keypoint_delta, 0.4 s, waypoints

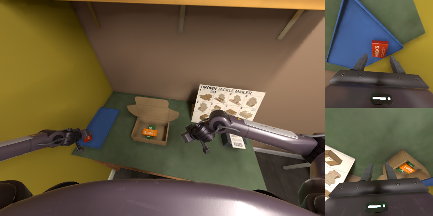R 145 606 274, -14 92 37, -86 8 -51, 36. L -533 702 309, -26 86 44, -87 -2 -48, 66. Base. Head 2 52. Camera 758, 0 79 62, 100 0 0

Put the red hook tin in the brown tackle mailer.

R500500501 L498533502504500502495500498 B500500500 E500500
